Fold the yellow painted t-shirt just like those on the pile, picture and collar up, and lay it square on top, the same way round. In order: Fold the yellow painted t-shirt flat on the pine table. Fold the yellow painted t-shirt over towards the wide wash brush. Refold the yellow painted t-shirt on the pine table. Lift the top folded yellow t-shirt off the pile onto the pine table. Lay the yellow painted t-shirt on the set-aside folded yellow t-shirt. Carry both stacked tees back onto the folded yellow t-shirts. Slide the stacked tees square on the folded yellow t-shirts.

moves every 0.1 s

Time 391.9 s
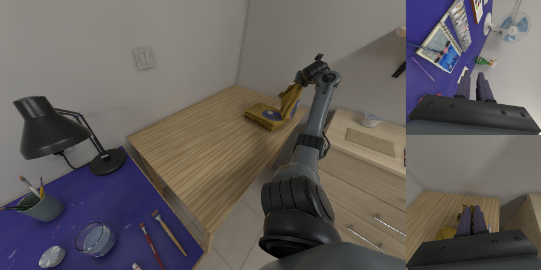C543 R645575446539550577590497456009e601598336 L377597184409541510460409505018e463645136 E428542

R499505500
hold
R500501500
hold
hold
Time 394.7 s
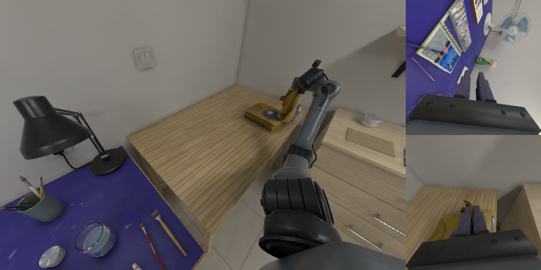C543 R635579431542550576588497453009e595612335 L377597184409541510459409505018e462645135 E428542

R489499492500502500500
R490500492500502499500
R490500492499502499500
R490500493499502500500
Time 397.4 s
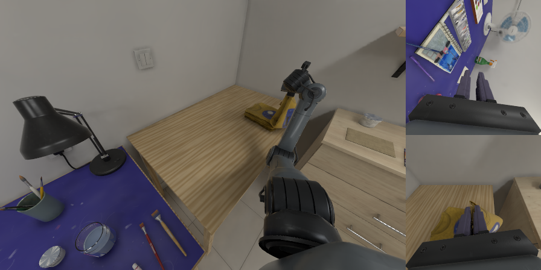C543 R622578422551550570583493444009e584618339 L377597184409541510460409505018e463645136 E428542

R511501505
R511501506
R511502506
R512502506500501500500
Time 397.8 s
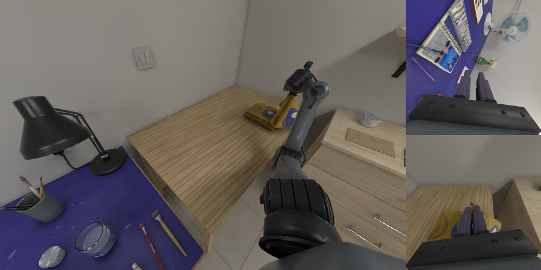C543 R627579425552550570583493444009e590616336 L377597184409541510460409504018e463645136 E428542

R513502506
R514502507
R514502507501501500500
R514503508
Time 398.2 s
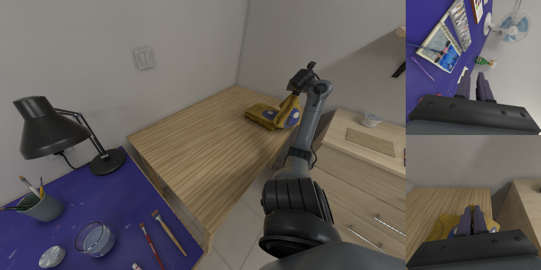C543 R632580427552550569582493443009e597612332 L377597184409541510459409505018e463645136 E428542

R514504508
R513504509500501500500
R513505510500501499500
R514506511
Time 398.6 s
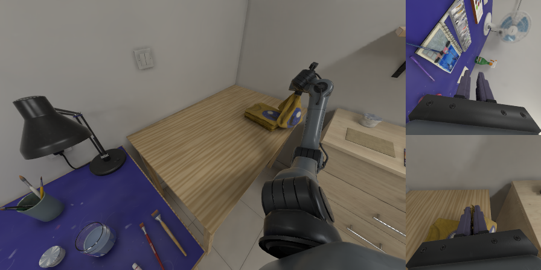C543 R639582432554550568581493442009e603608329 L377597184409541510460409505018e463645136 E428542

R514508511499500498500
R512509511498500498500
R511509512499500498500
R511509513499500498500
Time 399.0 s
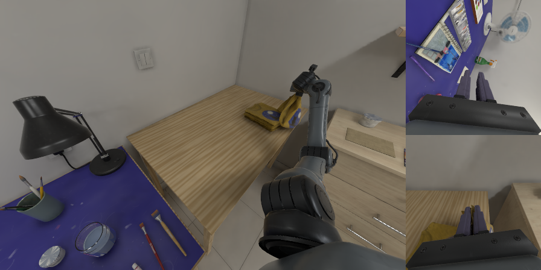C543 R645586437555550567581489442009e607604327 L377597184409541510459409505018e463645136 E428542

R511510512499500497500e503495499
R509510512499500497500e498500502
R507511512499500498500e497499504
R505511513499500498500e497497505
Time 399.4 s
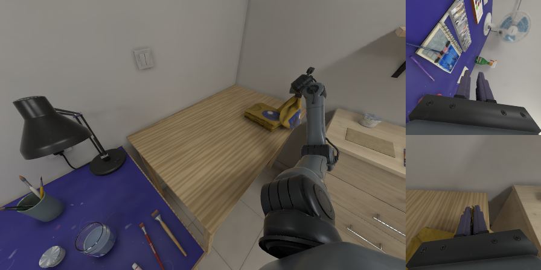C543 R649591442557549566580485442009e607602328 L377597184409541510460409505018e463645136 E428542

R503510513498500497500e496497506
R502509513498500497500e495499506
R500509513499499497500e496498505
R498509512499499497500
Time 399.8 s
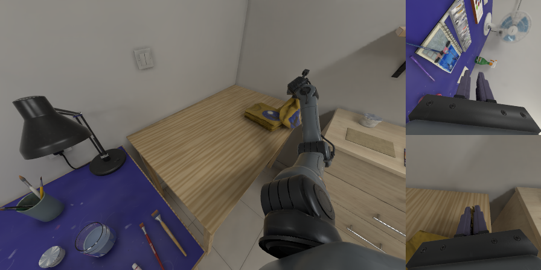C543 R650595448558549565580481443009e605601330 L377597184409541510459409505018e463645136 E428542

R497509512498499497500
R496508512498499497500
R495506511499499498500e494497508
R495507510498499498500e492500508
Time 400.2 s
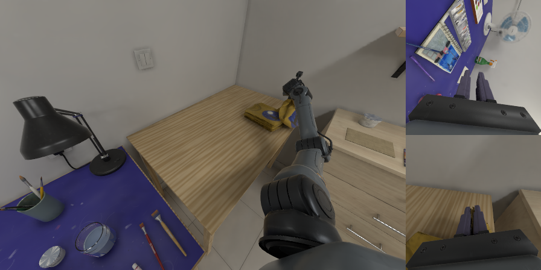C543 R649599454559548564580476445009e604599333 L377597184409541510459409504018e463645135 E428542

R494507510498499497500e493498508
R493506510
R494506510499500498500
R495505509499499497500
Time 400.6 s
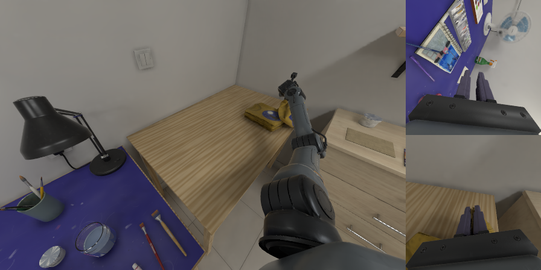C543 R646602458560548564579472446009e601597337 L377597184409541510459409505018e463645135 E428542

R495505508499499498500
R495504507499500498500
R497502504499500499500
hold
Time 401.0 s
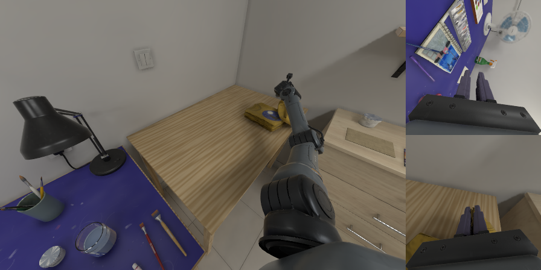C543 R644604461561547563579469447009e599595339 L377597184409541510460409505018e463645135 E428542

hold
hold
R500500500
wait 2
R499500500
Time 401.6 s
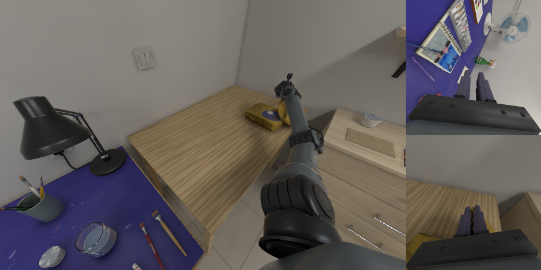C543 R644604461561547563579469447009e599595339 L377597184409541510460409505018e463645136 E428542

R497501501499500499500
R496502502
R495501503500500499500
R495501502500500499500
